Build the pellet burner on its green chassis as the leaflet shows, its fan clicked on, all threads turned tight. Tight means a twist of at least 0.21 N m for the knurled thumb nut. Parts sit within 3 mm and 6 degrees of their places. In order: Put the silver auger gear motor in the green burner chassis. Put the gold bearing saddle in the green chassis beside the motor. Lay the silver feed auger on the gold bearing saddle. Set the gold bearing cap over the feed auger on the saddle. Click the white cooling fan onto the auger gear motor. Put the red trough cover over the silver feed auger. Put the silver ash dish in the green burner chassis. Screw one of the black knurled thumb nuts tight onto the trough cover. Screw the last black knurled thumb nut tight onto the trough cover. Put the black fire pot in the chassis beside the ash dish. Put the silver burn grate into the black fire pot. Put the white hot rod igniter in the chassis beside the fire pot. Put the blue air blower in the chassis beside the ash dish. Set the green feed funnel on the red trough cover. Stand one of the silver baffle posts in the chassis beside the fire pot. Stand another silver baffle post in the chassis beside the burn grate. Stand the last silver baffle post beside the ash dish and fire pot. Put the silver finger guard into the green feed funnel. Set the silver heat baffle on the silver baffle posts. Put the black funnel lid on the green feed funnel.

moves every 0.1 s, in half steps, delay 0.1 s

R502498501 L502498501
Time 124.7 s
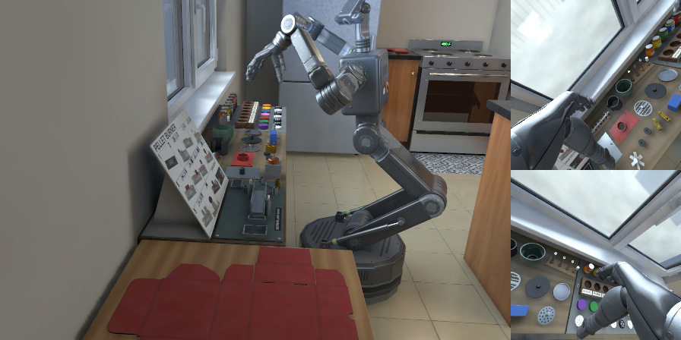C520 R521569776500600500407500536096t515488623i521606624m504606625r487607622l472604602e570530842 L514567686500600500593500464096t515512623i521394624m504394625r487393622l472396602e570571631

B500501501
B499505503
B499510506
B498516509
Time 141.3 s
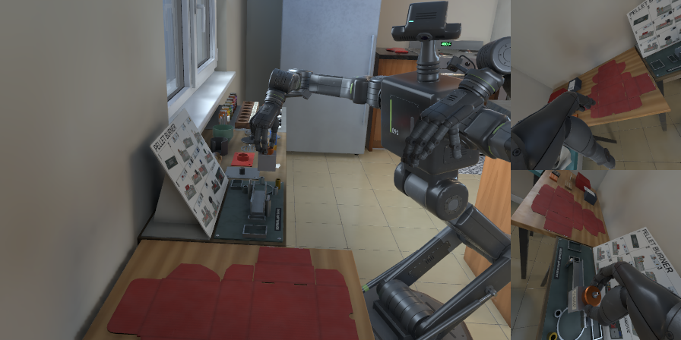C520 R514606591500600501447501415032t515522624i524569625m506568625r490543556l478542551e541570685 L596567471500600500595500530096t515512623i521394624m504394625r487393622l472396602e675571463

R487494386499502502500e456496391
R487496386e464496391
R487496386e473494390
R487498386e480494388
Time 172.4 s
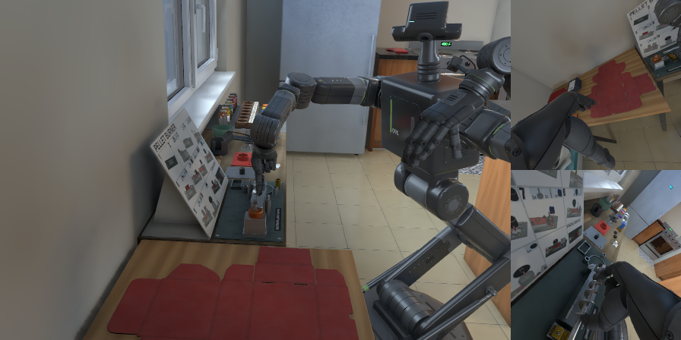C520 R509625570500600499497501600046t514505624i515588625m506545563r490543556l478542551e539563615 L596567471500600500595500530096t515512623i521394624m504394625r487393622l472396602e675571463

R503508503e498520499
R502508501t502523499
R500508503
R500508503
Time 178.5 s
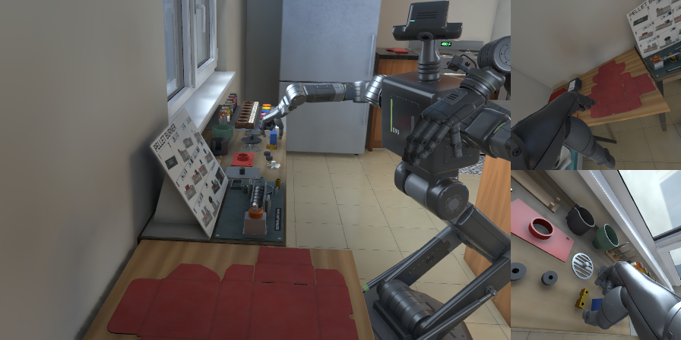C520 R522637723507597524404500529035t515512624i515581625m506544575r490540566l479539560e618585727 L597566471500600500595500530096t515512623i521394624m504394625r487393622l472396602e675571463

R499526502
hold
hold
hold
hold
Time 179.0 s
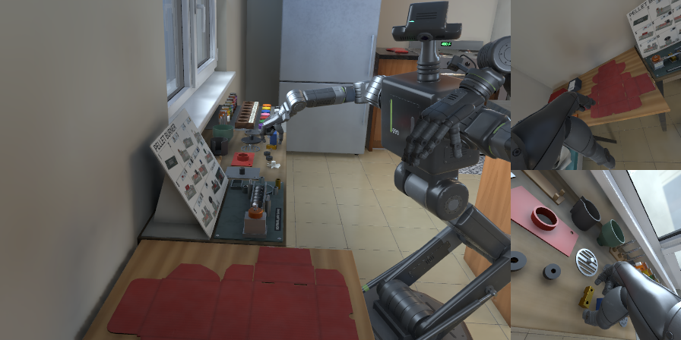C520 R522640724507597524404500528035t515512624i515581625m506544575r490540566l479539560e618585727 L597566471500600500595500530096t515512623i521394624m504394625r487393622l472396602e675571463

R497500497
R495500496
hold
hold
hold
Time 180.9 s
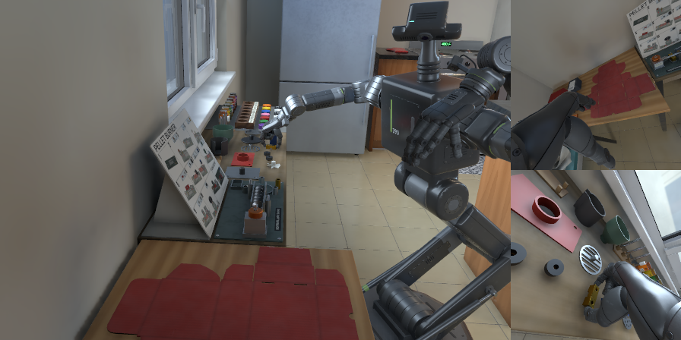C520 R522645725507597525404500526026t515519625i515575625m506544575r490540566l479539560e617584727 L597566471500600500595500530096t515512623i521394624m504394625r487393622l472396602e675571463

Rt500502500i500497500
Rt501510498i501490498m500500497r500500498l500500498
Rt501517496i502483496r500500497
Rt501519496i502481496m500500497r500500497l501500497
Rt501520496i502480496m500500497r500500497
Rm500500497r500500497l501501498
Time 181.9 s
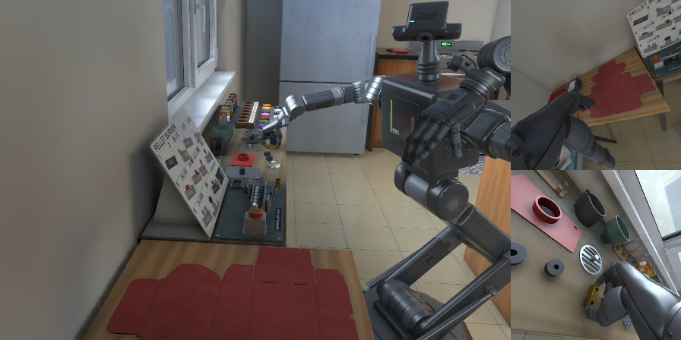C520 R522645725507597525404500526023t515520624i515573625m506544567r490540560l479540554e617584727 L597566471500600500595500530096t515512623i521394624m504394625r487393622l472396602e675571463

R498452496e504506498
R497426482500498500500m500500497l500501498
R496410465
R495412438501496498500m500501498r499501499l500501499
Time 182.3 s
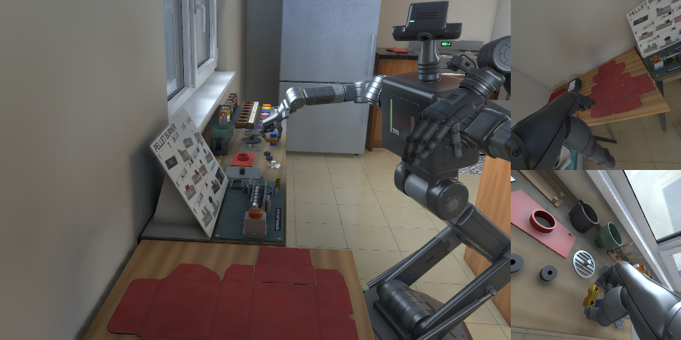C520 R522635723506597525403500526023t515520624i515573625m506544564r490541557l478541552e618585727 L597566471500600500595500530096t515512623i521394624m504394625r487393622l472396602e675571463

R493424415e461486503
R492446399501496498500e446484501
R490464389r500502499e436478501
R489482383500496500500
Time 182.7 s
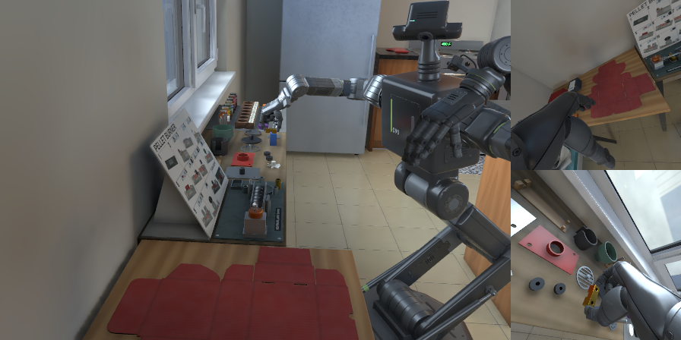C520 R520621704506596526403500523024t515520624i515573625m506545562r490542556l478542551e608581728 L597566471500600500595500530096t515512623i521394624m504394625r487393622l472396602e675571463

R489488383500496500500
R490496382498496499500
R492498380498496499500
R492500383498496499500
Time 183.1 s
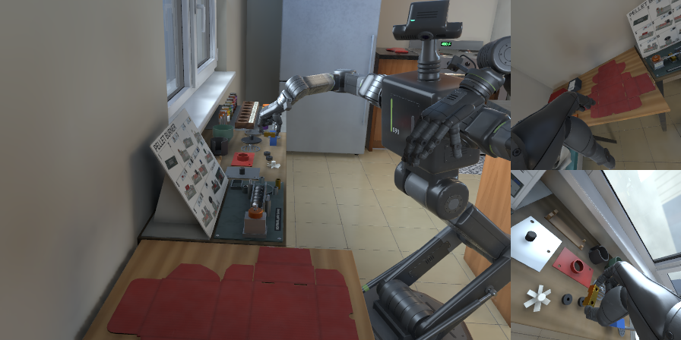C520 R519620683506596526402500521024t515520624i515573625m506545562r490543556l478542551e594574726 L597566471500600500595500530096t515512623i521394624m504394625r487393622l472396602e676570463

R490500382500496500500
R490500382500494500500
R492498380
R492498383498496499500e394454415
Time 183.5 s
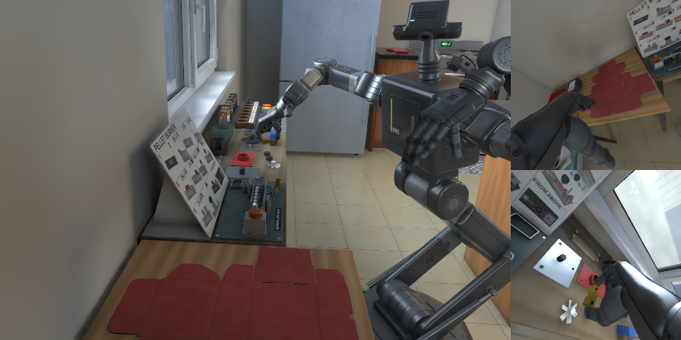C520 R517620660505596526402500518024t515520624i515573625m506545562r490543556l478542551e573563717 L597566471500600500595500530096t515512623i521394624m504394625r487393622l472396602e676570463

R492498383498494499500e402456406
R491498384e412464399
R492498383500494500500e419472392
R493498381e427480388
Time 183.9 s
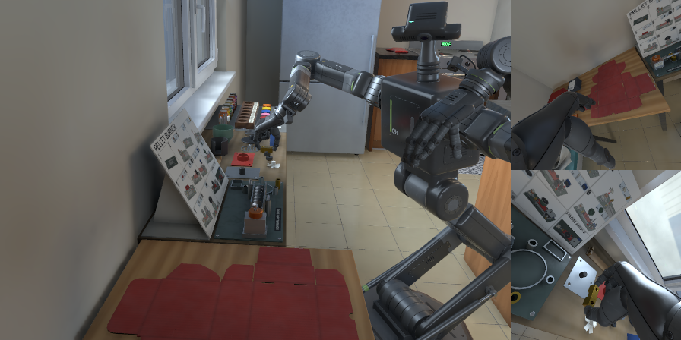C520 R515620637504596526401500515024t515520624i515573625m506545562r490543556l478542551e553555700 L597567471500600500595500530096t515512623i521394624m504394625r487393622l472396602e675571463

R493500381500494500500e438484387
R492500383e448488388
R491498384497494500500e460492387
R494500384
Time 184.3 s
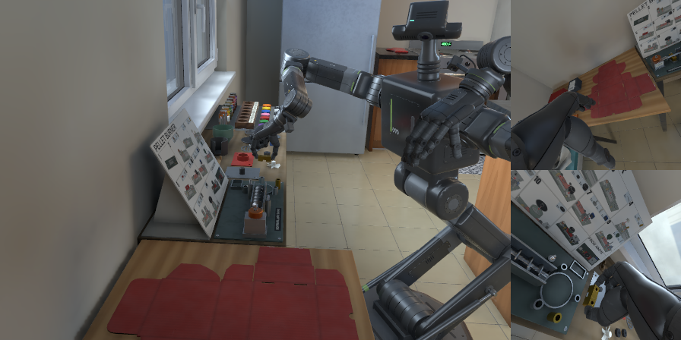C520 R513620613504596527401501512024t515520624i515573625m506545562r490543556l478542551e540551677 L597567471500600500595500530096t515512623i521394624m504394625r487393622l472396602e675570463

R492496386499494502500
R494498387
R494500384500494500500e490506389
R494498384e498504388
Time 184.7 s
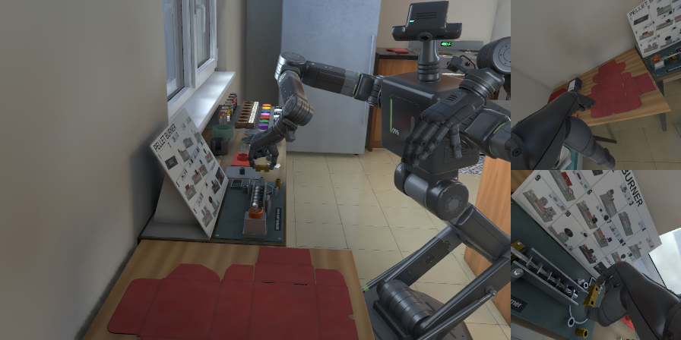C520 R512620587503596527400501508024t515520624i515573625m506545562r490543556l478542551e534553649 L596567471500600500595500530096t515512623i521394624m504394625r487393622l472396602e675571463

R492498386499496502500e505508389
R492500386499496502500e512512390
R494508387
R495524398497496500500
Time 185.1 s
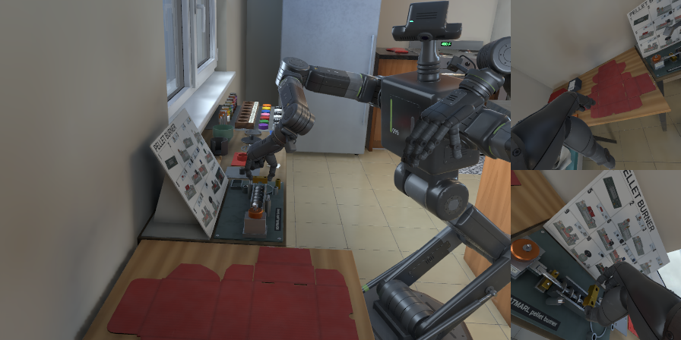C520 R510621567502596527400501506024t515520624i515573625m506545562r490543556l478542551e535554633 L596567471500600500595500530096t515512623i521394624m504394625r487393622l472396602e675571463

R496540415
R497550448e513560448
R498546477e505560475
R498528499e500540494
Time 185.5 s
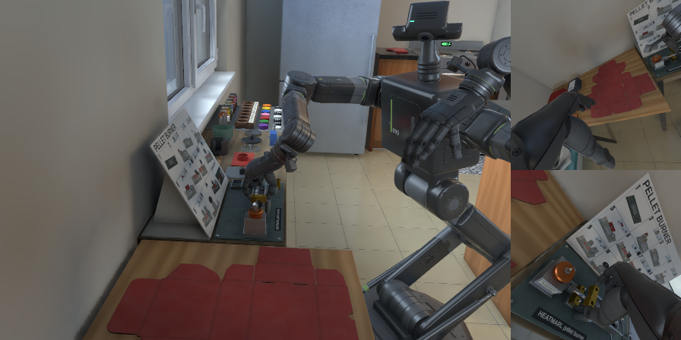C520 R509630551502596527400501505024t515520624i515573625m506545562r490543556l478542551e538565615 L596567470500600500595500530096t515512623i521394624m504394625r487393622l472396602e675570463

R500510503
hold
hold
hold
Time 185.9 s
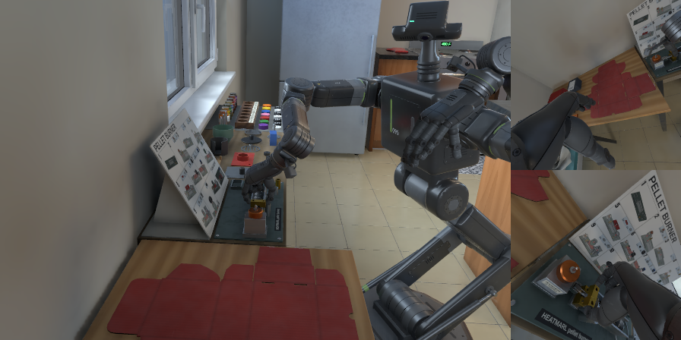C520 R509632551502596526400501505024t515520624i515573625m506545562r490543556l478542551e538567616 L596567471500600500595500530096t515512623i521394624m504394625r487393622l472396602e675571463

hold
R502496504
R503496505
hold
hold
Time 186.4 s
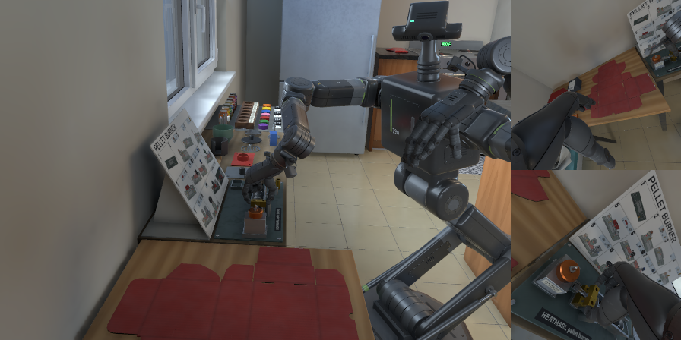C520 R509632552502597526400501504024t515520624i515573625m506545562r490543556l478542551e538567616 L596567471500600500595500530096t515512623i521394624m504394625r487393622l472396602e675571463

hold
R499498502
R497498503500498500500
R496500502
R496500502
R496502502
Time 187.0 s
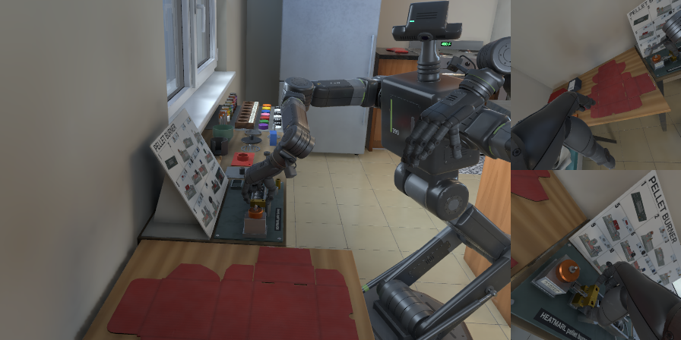C520 R509632552502596526400501504024t515520624i515573625m506545562r490543556l478542551e538567616 L596567471500600500595500530096t515512623i521394624m504394625r487393622l472396602e675571463

R499504502
R500506503
R502508501
R502508501
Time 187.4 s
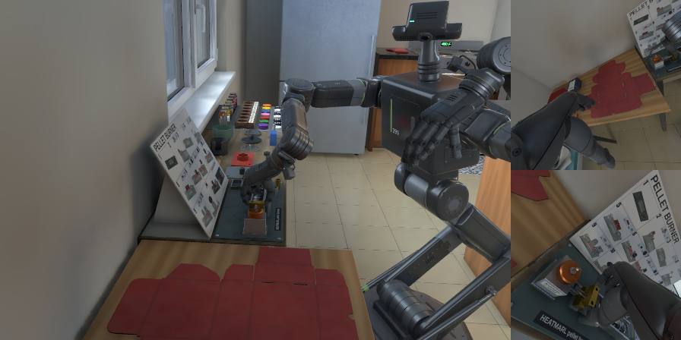C520 R508633552502596526400501504024t515520624i515573625m506545562r490543556l478542551e538568616 L596567471500600500595500530096t515512623i521394624m504394625r487393622l472396602e675571463

R502508501
R502508504e500518500
R502508504e499524502
R500504503e500520500
